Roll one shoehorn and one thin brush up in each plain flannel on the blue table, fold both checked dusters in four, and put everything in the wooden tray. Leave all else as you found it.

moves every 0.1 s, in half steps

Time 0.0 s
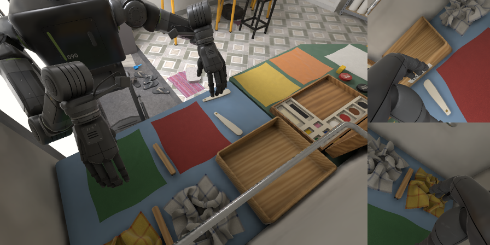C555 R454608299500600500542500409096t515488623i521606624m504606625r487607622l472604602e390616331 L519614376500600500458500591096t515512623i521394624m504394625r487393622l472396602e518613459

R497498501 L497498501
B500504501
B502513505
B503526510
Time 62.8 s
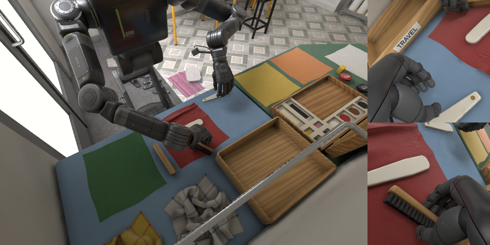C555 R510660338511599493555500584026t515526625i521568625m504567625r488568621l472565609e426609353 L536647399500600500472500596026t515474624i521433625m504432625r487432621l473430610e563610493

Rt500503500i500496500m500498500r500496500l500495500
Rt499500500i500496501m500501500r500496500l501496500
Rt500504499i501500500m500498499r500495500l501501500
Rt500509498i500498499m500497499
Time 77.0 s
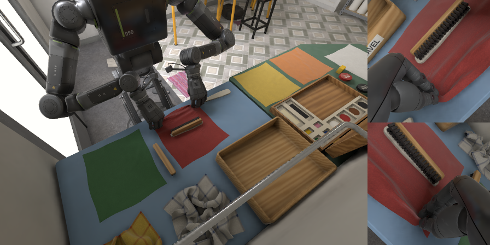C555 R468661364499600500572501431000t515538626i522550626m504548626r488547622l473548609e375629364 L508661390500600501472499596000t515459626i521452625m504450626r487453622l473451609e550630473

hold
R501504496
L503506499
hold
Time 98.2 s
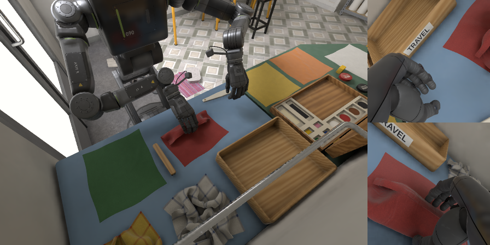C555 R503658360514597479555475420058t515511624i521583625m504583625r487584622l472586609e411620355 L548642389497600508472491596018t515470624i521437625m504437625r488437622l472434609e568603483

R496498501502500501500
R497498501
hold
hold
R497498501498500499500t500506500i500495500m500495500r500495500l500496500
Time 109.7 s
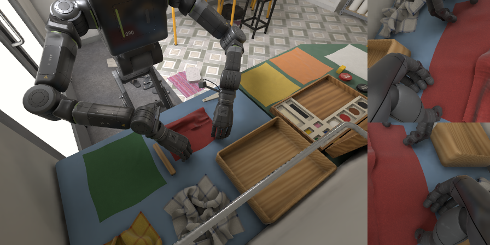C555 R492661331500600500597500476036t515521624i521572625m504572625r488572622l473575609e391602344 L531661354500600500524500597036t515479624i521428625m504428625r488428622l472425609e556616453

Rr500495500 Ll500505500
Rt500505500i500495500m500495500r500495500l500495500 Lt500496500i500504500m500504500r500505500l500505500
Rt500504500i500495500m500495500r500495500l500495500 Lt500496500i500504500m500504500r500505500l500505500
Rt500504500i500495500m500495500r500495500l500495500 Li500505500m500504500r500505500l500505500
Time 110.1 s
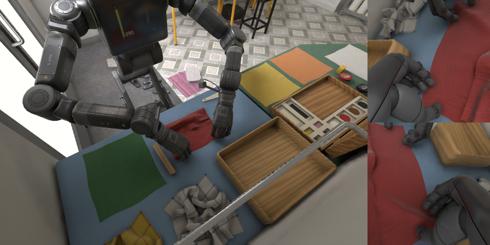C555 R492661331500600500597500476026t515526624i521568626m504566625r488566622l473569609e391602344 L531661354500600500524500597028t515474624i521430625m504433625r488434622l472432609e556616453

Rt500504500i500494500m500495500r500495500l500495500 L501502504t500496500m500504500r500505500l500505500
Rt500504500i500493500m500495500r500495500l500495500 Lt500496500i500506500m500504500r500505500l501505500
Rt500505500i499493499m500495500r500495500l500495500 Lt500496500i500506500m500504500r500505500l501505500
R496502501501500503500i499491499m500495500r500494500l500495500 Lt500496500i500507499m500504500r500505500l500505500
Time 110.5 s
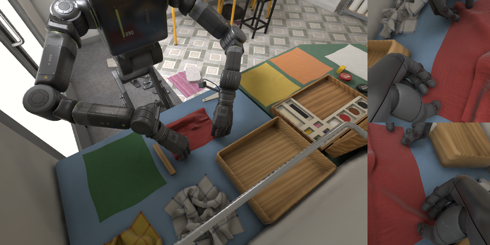C555 R492661331500600500597500476016t515531624i521565626m504560625r488560622l473563609e391602344 L531661354499600500524500597019t515470624i522433626m504437625r488440622l473438609e556616453

Rt500505500i499496499m500495500r500494500l500495500 Lt500496500i499508499m500505500r500505500l500505500
Rt500505500m500495500r500494500l500495500 Lt500496500i499502499m500505500r500505500l500505500
R496504501t500505500m500495500r500494500l500495500 Lt500496500m500505500r500505500l500505500
Rt500505500m500495500r500494500l500494500 Lt499496500m500505500r500505500l500505500
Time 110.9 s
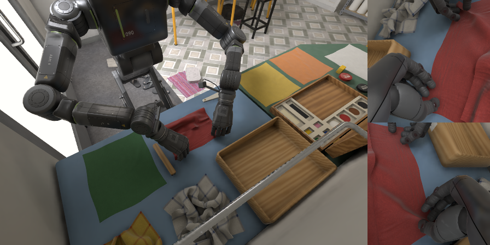C555 R492661331500600500597500477008t515536625i521563626m504554625r488553622l473557609e391602344 L531661354499600500524500597012t516466624i521435626m504442625r488445622l472443609e556616453

Rt500505500m500495500r500494500l500494500 Lt499496500m500505500r500505500l500505500
Rt500505500m500495500l500494500 Lt500496500i500501500m500505500r500505500l500505500
Rt499506500m500495500l500495500 Lt500496500m500505500r500505500l500505500
Rt500507499m500499499 Lt500495500m500505500
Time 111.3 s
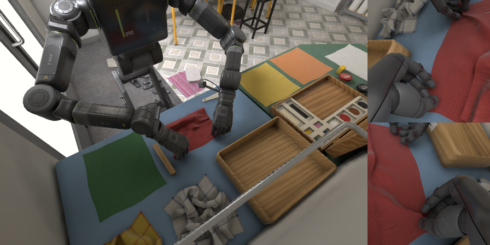C555 R492661331500600500597500477003t515539625i521562626m504551626r488548622l473550610e391602344 L531661354499600500524500597005t515461624i521435626m504448625r488451622l472449609e556616453

Rt500508499m500499499 Lt500496500m500505500
Rt500505498i500498499m500497498r500501500l500502500 Lt500495500m500504500
Rt500508497i500496499m500494498 Lt500495500
Rt501512495i500494499 Lt500495500
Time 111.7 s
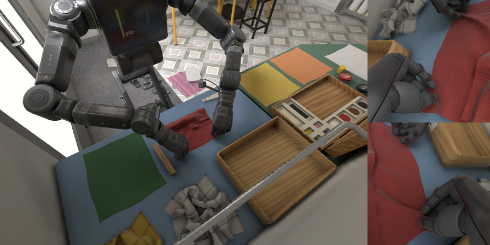C555 R492661331499600500597501477000t515541625i521559625m504552626r488548622l473550610e391602344 L531661354500600500524500597000t515457625i521436626m504451626r488453622l472451609e556616453

Ri500496499 Lt500497499i500502500r500497500l500497500
Rm501494498 Lt500493497i500505499m501504498
Lt501488496i500508499m501505498r500499500l501500500
R496502501 Lt500489496i500507498r500501500l500501500
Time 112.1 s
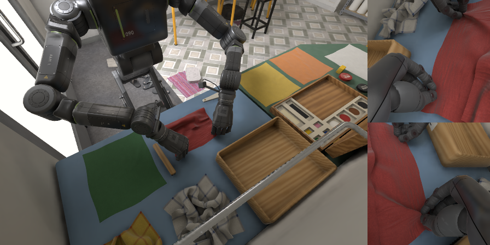C555 R492661331499600500597501477000t516546623i521558625m504549626r488548622l473551610e391602344 L531661354500600500524500597000t516453624i521440625m504452626r488451622l472449609e556616453

Ll500502500
Lm500504498
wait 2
Li499504499
Lt499497499i499502499m500500499r499497500l499497501
R497498503 L501498504t499513502i500493501m500492500r499488501l498487502
R496494505 L501496504t499527502i500483501m499475501r499469502l499474501
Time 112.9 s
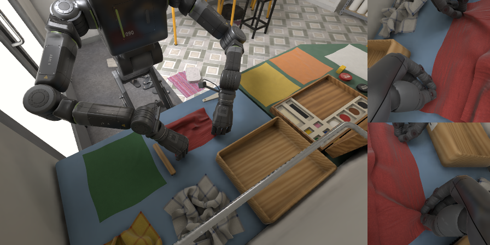C555 R492661331499600500597501477000t516546623i521558625m504550626r488548622l473551610e391602344 L531661354500600501524500597000t516452623i521439625m504451625r487449622l471447610e556616453

R497492503 L501494503t499530502i500482501m499472501r499471500l501475500e504490499
R499490504 L499492502t499527500i500482500m500480500r501479499l502480498
R499490504 L499492502i500490499m501484499r501492498l501489498
R499490504 L497492503i500497500m501492500l501494499
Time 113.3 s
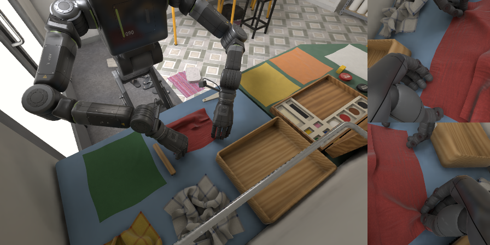C555 R491660331499600500597501476000t516547623i521559625m504548626r488548622l473551610e391601344 L531660355500600501524499597048t515484625i521418625m504424625r487420622l472420610e557615453

R499490504 L499490502i500501500m500495500
R499490504499500497500t500506498 L499490502i500502500
R499490504 L499492502m500501500
R499490504 L499492504i500501500
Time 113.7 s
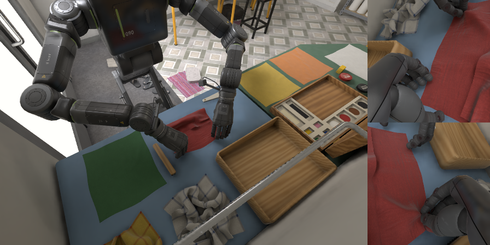C555 R491658332500600500597500476000t516547623i521559625m504548626r488548622l473551610e390601344 L531659355500600501524499597053t515487625i521419625m504419625r488419622l472417609e557615453

R499490504 L499492502
R499490504 L499492502
R499490504 L499492502
R499492504 L499492502
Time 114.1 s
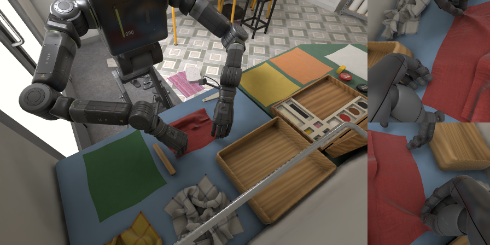C555 R491657332500600500597500476000t516548623i521558625m504548625r488548622l473551610e390600344 L531658355500600501524499597052t515487625i521420625m504420625r488419622l472417609e558614453

R499492504 L499492502
R499492502m500500499r500502500l500502500
hold
hold
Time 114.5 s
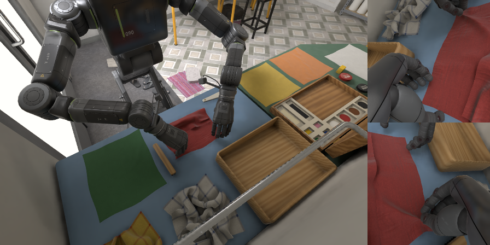C555 R491655332500600500597500476000t516548623i521558625m504549625r488550622l473553610e390600343 L531657355500600501524499597052t515487625i521420625m504420625r488419622l472417609e558614453

Rt499499500i500499500m500500499
Ri500499500
Ri499500500r500501500
R499498502500498500500t499492501i500505500m500507501r499508501l498507501 L497498501501502498500
R499498502500496500500t499478502i500514501m500518502r499520501l498515501 L496498501500504500500
R499500502500494500500t499469502i501520501m499528502r500524500l500522500 L496498501500506500500
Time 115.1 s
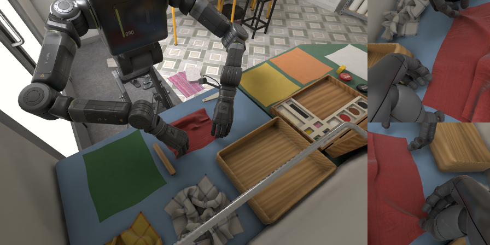C555 R491656333500600500598500478014t515535625i521567626m504561626r487563623l471563611e390600343 L531657355500600501525499597052t515487625i521420625m504420625r488419622l472417609e558614453

R500500500500494500500t500473500i500517500m500520499r501523499l500519500 L496498499498506499500
R500500500500494500500t500484499m500514498r501513499 L496498499498504499500
Rm501507499r500507499l501509499 L496498499500504500500
R500498500500496500500 L496498499500506500500
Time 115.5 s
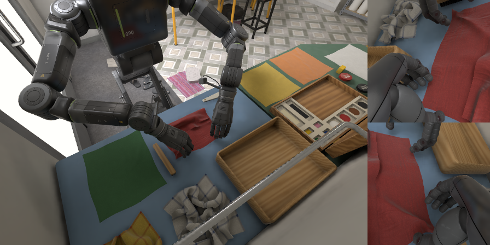C555 R491656332500600500598500482051t515514624i521580625m504579625r488580622l472579610e390600343 L530657354500600501528499596052t515487625i521420625m504420625r488419622l472417609e557614452

R502498501500494500500 L496498499500506500500
R502498501501494498500 L496498501500506500500
R499498502499494497500 L496498501500506500500
R499500502500494500500 L496498499498506499500
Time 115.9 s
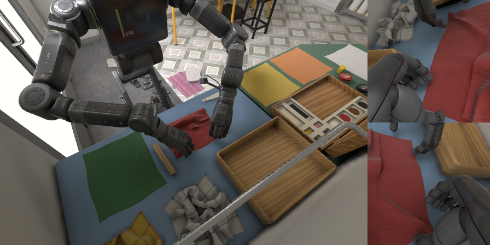C555 R492656332501600500599499486053t515513624i521580625m504581625r487581622l473583609e390600343 L530657354500600501533499594052t515487625i521420625m504420625r488419622l472417609e557614452

R499500502500494500500 L496498499497504501500
L496498499499504502500
R500498500500496500500 L498498499500506500500
R502498501500494500500 L496498499500506500500
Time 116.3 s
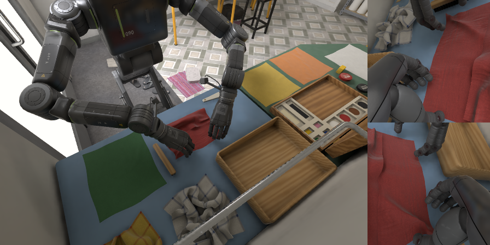C555 R492656332500600500599500489053t515513624i521580625m504581625r487581622l473583609e391600343 L529657353500600500536500593052t515487625i521420625m504420625r488419622l472417609e557614451

R502498501500494500500 L496498501500506500500
R502500501500494500500 L496498501
L498498499498504499500
R499498502500498500500
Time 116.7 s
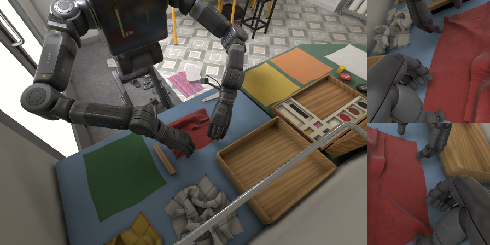C555 R492657332500600500600500493053t515513624i521580625m504581625r487581622l473583609e391600343 L529657353500600499540501592052t515487625i521420625m504420625r488419622l472417609e557614450

L499498502500502500500
hold
hold
R499504504 L497504501
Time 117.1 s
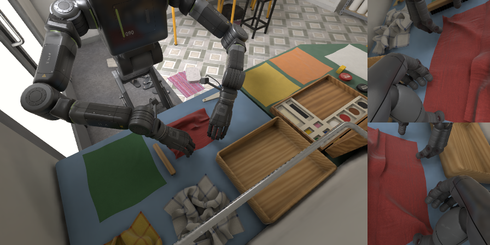C555 R492657332500600500600500493053t515513624i521580625m504581625r487581622l473583609e391600343 L529657353500600500540500592052t515487625i521420625m504420625r488419622l472417609e557613450

R497512508 L497510501
R497516509 L499514502
R498516506 L499512502
R497516503499500497500e500502500 L499512502
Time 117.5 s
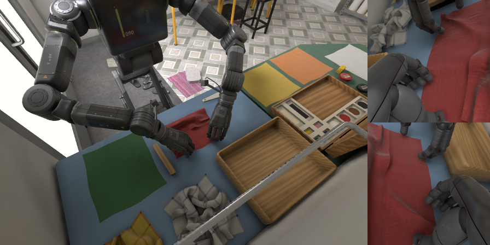C555 R492660333500600500600500493053t515513624i521580625m504581625r487581622l473583609e391602344 L529660353500600500540500592052t515487625i521420625m504420625r488419622l472417609e556615450

R497516501 L499512502
R497508501
L499504502
hold
Lm500499500
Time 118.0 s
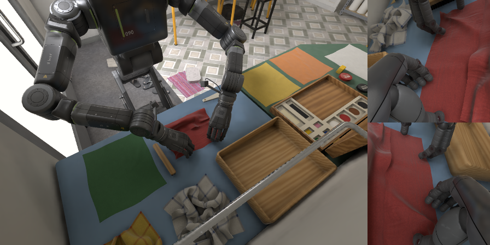C555 R492661333501600500600499493053t515513624i521580625m504581625r487581622l473583609e391601344 L529661353500600499540501592052t515487625i521420625m504420625r488419622l472417609e556615450

Rt500501501
R502504501t500502500r500495500l500496500 L498504499m500500501r500504500l500504500
R504504501t500507500i500497500m500498500r500494500l500494500 L497504497t500494499i500503500m500502500r500506500l500506500
R504504501t500513499i500494500m500497500 Lt501488499i500506500m500503500
Rt501516498i500492499m500496499 L498504499t501484498i500508499m500504499r500504500l500504500
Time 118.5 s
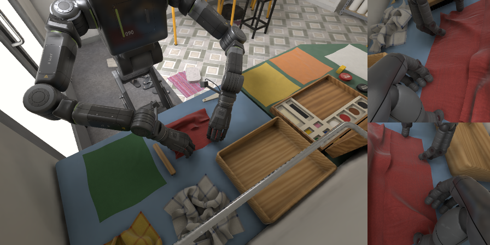C555 R493661333501600500600499493047t515516624i521578625m504579625r487576622l473578609e392602344 L528661352500600499540501592046t515483624i521422625m504422625r488424622l472422609e556615450

Rt501515498i500493499m500496499r500497500l500498500 Lt501487498i500508499m500504499r500504500l500504500
R499504502500500500500t501508499i500495500m500495500r500496500l500496500 Lt500493499i500506499m500505500r500505500l500505500
Rt500501500r500495500l500495500 Lt500499500r500506500l500505500
R497502501t499498501r500495500l500495500 Lt499503501i500502500l500504500
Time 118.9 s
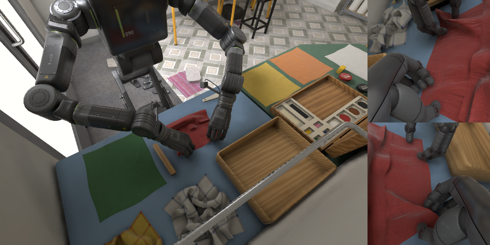C555 R493662333501600500600499493029t516529623i521572625m504575625r487573622l473575609e392602344 L528661352499600499540501592029t516471623i521428625m504427624r488429622l472427609e555615450

Rt499497501i500499500m500498500 Lr500503500l500503500
R500504500t499496501i501500500r500499500l499500500 L499502502t499504501i500500501r500499500l500500499
R502504501t500494501i500502500m499500500r500504500l500503500 L498502499t500505501i500499501m500499501r500496500l500496500
Rt500492501r500505500l500505500 Lt500506501i500498501m500498501r500494500l500494500
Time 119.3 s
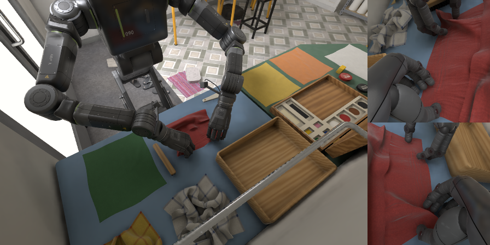C555 R494661333501600500600499494031t515527623i521571625m504573625r487570622l472572609e393602344 L528661352500600499540501592031t515475624i521429625m504428625r488431622l472429609e555615449

Ri500503500r500505500 Lt500506500i500496500r500495500l500495500
Rt500492501 L499504502t500505500i500496500m500498500
Lm500498500
Rt499493501 Li500497500m500497500
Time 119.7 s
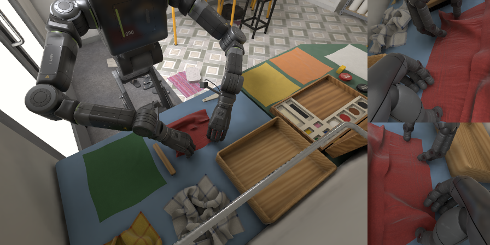C555 R494661333501600500600499493037t515522624i521574625m503573625r487574622l473576609e393602344 L528661351500600499540501592039t515480624i521427625m504427625r488426622l472424609e555615449

Rt500497501i500499500m501499500r500498500 Lt500500501i500499501m500500501r500502500l500502500
R500504500t500500501m501500500r500495500l500495500 L498504499t500498500i500501500r500506500l500505500
R502504501t500507499i500497500m500499500r500495500 L497504497t501492499i500504500m500502500
R502504501t501513498i500495500m500498500r500496500 Lt501486498i500507499m500503499l500504500
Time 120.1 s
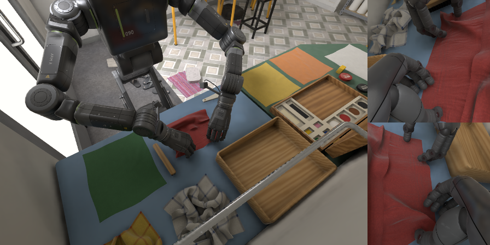C555 R494661333501600500600499493038t515520624i521573625m504573625r487571622l473572609e394602344 L528661351500600499540501592036t515479624i521428625m504428625r488430622l472428609e555615448

Rt500501500i500500501m500500501r500501500l500501500 Lt501485497i500507499m500503499r500502500l500503500
Rt500499500i500499500r500499500l500499500 Li500506499m500503500r500502500l500503500
Rt500503500i500497500m500498500r500496500l500496500 Lt500496499m500503500r500504500l500504500
R497504501t500508499i500495499m500497499 Lt500502501i500501500r500504500
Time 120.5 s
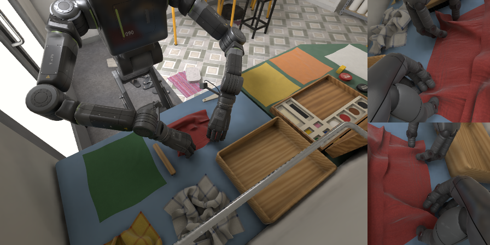C555 R494661333501600500600499493030t515526624i521570625m504572625r487569622l473571609e394602344 L527662351500600499540501592017t516465621i521435624m504432624r488433622l472432609e555615448

Rt500506499i500496499 Lt499504502i500500501l500503500
Rm500498500r500498500l500498500 Lt499504502r500502500
Rr500498500 Lm500501501r500502500l500502500
Rt500498501i500499500 Lr500502500l501502500
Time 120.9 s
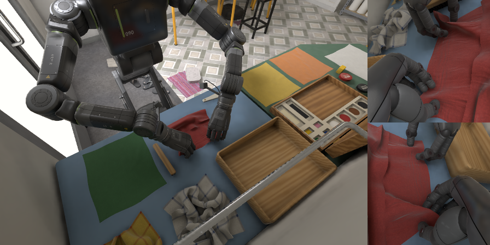C555 R495662333501600500600499493022t515532623i521567625m504569625r487564622l473567609e394602344 L527661351499600499540501592020t515469624i521435625m504433625r488437622l472435609e555615448

Rt500497501 Lt500501500r500502500
Lm500501500r500502500l500502500
Rt500497501l500499500 Lt500501500
Ll500501500
R501502503t500502500i500497500m500498500 L498504499t500501500r500499500l500499500
R504504501t501508498i499494499m500497499r500499500 L497504497t500502500i500499500m500499500r500496500l500496500
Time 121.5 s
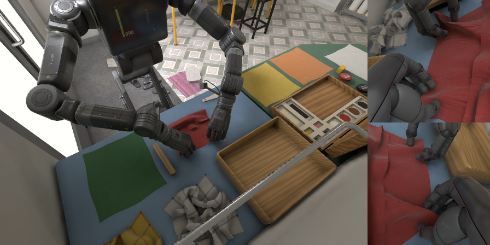C555 R495661333501600500600499493022t515531623i521567625m504568625r487564622l473566609e394602344 L527661350499600499540501592020t515470624i521435625m504435625r488439622l472437609e555615448

Rt501509498m500497500l499499500 Lt500503501r500494500l500494500
Rt500506499m500498500r500498500l499498500 Li500497501m500498501l500495500
Rt499500500i500499500 Lt500502501r500497500
Rt499496502r500498500l500498500 L499504502i500498501
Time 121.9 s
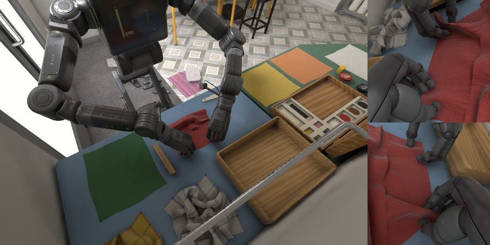C555 R495662333501600500600499494011t516538622i520562624m504565624r487562622l472564610e395602344 L527661350500600499540501592023t515472624i521434625m504434625r488433622l472431609e554615447

Rt500495502i500501501l500498500
Rt500495502 Lt500502500
R500502500t501500500i500499500m500499500r500498500l500498500 L500504500t500499500i501500500r500505500l500505500
R504502499t500506498i500496499m500497500 L497504497t501494499i500503500m500501500r500506500l500506500
R504502499t501508498i500495499m500496500 L497504497t501488497i500505498m500503499
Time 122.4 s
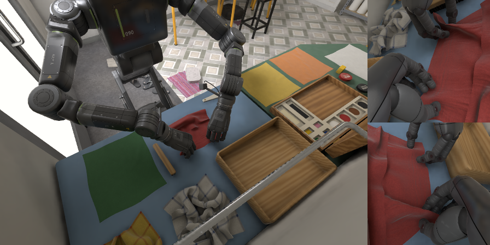C555 R496662333501600500600499493011t516537623i520561624m504564624r487560622l472562609e395602344 L527661349500600499540501592022t515472624i521435625m504434625r488437622l472435609e554615447

R502502501 Lt501485496i499506498m500503499
Rt500502499r500499500l500499500 Li500505498m500503499r500502500l500502500
Rt499498501r500498500l500498500
Rt499496502i500501501 Li500502500
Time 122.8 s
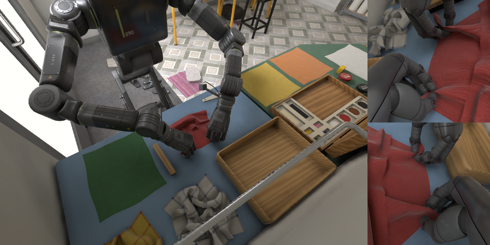C555 R496662333501600500600499493003t516541622i520558624m504560624r487558622l472560609e395602344 L527662349500600499540501592003t516458621i521442623m504438624r488440622l472438609e554615447

Rt499495502m500501501l500498500 L499500502t500498500i500502500m500501500r500501500
Rr500499500 Lr500501500l500501500
Rm500500501r500498500l500498500 Lt500499500i500501500
R500502500t500501500i500499500m500499500 L500500500i500501500m500501501r500502500l500502500
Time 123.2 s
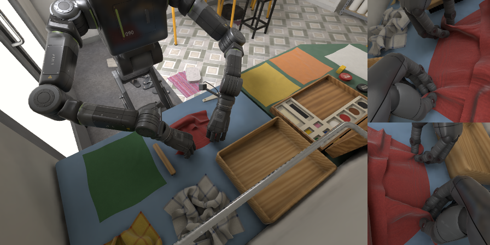C555 R496662333501600500600499493006t515538623i520558624m504560625r487556622l472558609e395602344 L527662349500600499540501592002t516457621i521442623m504439623r488441622l472439609e554615447

R504500501t501506498i500497499m500498499 L497498497t500499500i500502500
R504500501t501508498i500496499 L497498497m500501501
Rm500498500 Lt500498500m500501500r500501500l501501500
Lt500497499i500502499m500501500r500502500l500501500
Rt500505498i500497499m500498500r500499500l500499500
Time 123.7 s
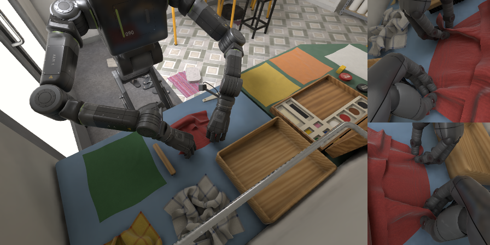C555 R497662333501600500600499493000t516542622i521557624m504558624r487556621l472558609e396602344 L526662348500600500540500592000t516457621i521443624m504441624r488443622l472441609e554615446

Rt500506498i500496499 Lm500501500l500501500
Rm500498500 Li500503500
Rr500499500
Rl500499500
Lt501497499m500501500l500501500
Rr500499500 L500500500i499503499r500501500
R499496502 L499496502
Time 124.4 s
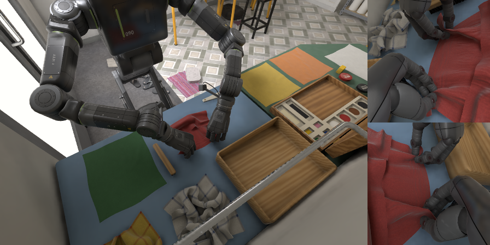C555 R497662333501600500600499493000t516542622i521556624m504558625r487554622l473556609e396602344 L526661348500600500540501592000t516457621i521444624m504442624r488445622l472443609e554615446

R499490504496500499500i500495499 L499488504497500497500t501496499
R499480504494500498500m500498499 L497478503493500496500
R496470507492500497500t500507498l500499500 L496470507491500495500t501496499
R492466510489500494500 L494468511491500495500i500504499m500501500l500501500
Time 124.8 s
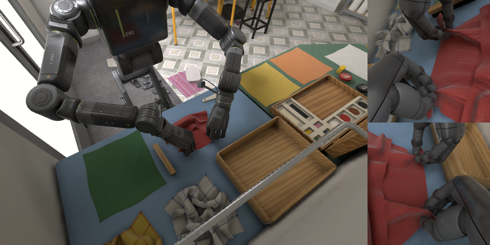C555 R497658334503600496600497494000t516542623i521556625m504557624r487553622l473555609e395601343 L526657349503600495540503591000t515457621i521443624m504442624r488445622l472443609e555615447

R491466514489500494500m500498499 L490468516489500494500t501496499
R490468518489500494500t501508497m500497499r500499500 L490468518488500492500r500501500
R489470520488500492500i500494498l500499500 L489470520488500492500t501495499m500501500l500501500
R488474523486500491500 L488474521487500494500
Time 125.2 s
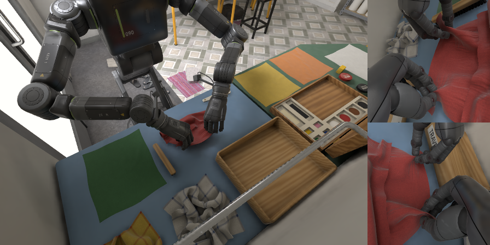C555 R495651337508599487599491494000t516542623i521557625m504557625r487553622l473554609e390600343 L524651352508599487541509591000t515456622i521443625m504444624r488446622l472444609e557614452

R485478525486500491500 L485478525486500493500i500505498r500501500
R483480526486500493500i499494498 L485480526484500490500t501495498i500506498m500501500l500501500
R481482525484500492500t500508497 L484480528484500490500r500501500
R482484528484500490500 L485484531484500490500
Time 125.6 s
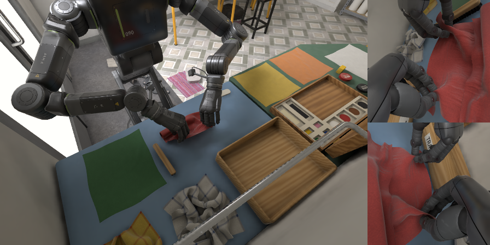C555 R492648340513597478599485495000t516542623i521557625m504557625r487552622l473554609e384601344 L522648356514596477541515590000t516456622i521443625m504444624r488447622l472445609e559615458

R481488530484500490500 L485488533484500490500
R481490530484500490500 L485492533484500490500
R480494529484500490500 L483494530484500490500
R481496530484500490500 L483496530484500490500
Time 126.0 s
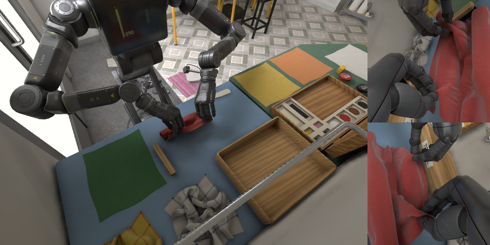C555 R488646347521591466597477498000t516542623i521557625m504557625r487552622l473554609e378605347 L518646363521591465543523587000t516456622i521443625m504444624r488447622l472445609e559618466

R482496528484500492500 L482496528486500491500
R485496525487500494500 L485496525487500494500
R489498520491500495500e487508508 L489498520491500495500e499504521
R494498513493500496500e490504505 L494500513495500496500
